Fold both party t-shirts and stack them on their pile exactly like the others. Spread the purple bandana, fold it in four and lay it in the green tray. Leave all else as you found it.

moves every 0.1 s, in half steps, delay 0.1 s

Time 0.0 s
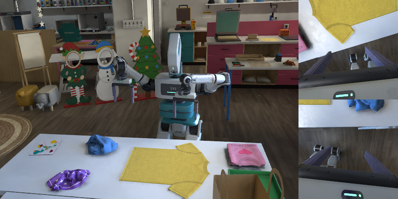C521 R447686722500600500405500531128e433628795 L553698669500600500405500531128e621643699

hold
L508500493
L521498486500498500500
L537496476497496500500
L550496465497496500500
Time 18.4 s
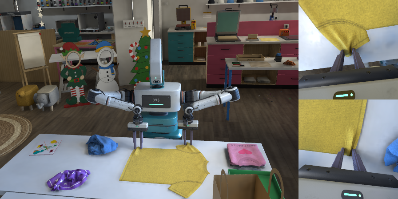C521 R473744653497598483401500516030e404656676 L557744662501600507401500516030e628659670

R506504499 L496504502
R506504499501500498495 L497504500500500500496
R506506499 L494504501
R506506499500500500495 L494504501501500498495
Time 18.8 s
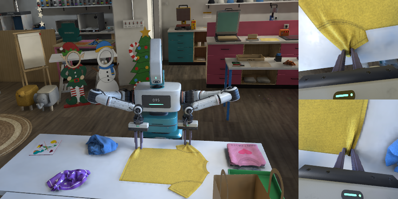C521 R474744653497598483401500516022e405656675 L556744662501600506401500516021e628659669

R506506499 L496504502
R506504499501500498495 L496504502500500500496
L494506501
R506506499500500500494 L494506501502502501494
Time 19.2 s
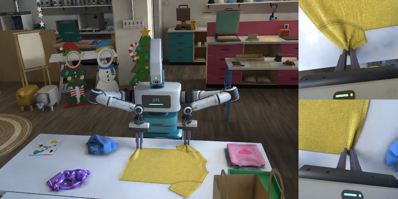C521 R475744653497599483401500516012e406656674 L555744663501600506401500515013e626658668

R508506499500500500494 L493504502502500501494
R508506499 L493504502
hold
L497506500
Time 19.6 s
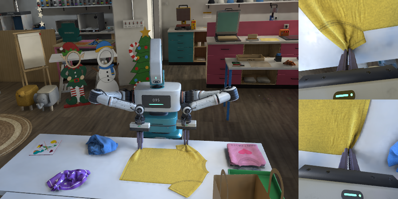C521 R476744652497598483401500516005e407656673 L554744663501600507401500515005e626658667

R502504501501500498490
hold
R502506501500500500500 L500504500
hold
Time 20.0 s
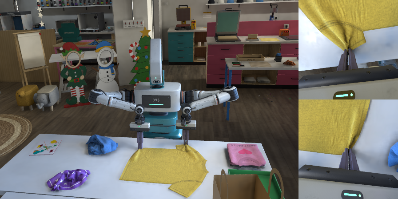C521 R477744652497599483401500516004e407656673 L554744663501600507401500515005e625658667

hold
hold
R500502500503500500500 L500496497
R498498499506500499500 L499486494503502500500
R498494496507500498500 L497474490
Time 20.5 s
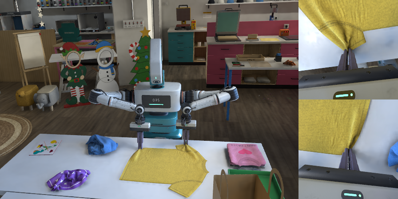C521 R477744652497599484401500516004e407656673 L554744662501600507401500516005e625658667

R499488494510500497500 L497464485503500500500
R499484492511500499500 L496460479504500498500
R499484489513500500500 L497458475504500498500
R499484489514500498500 L497458472506500499500
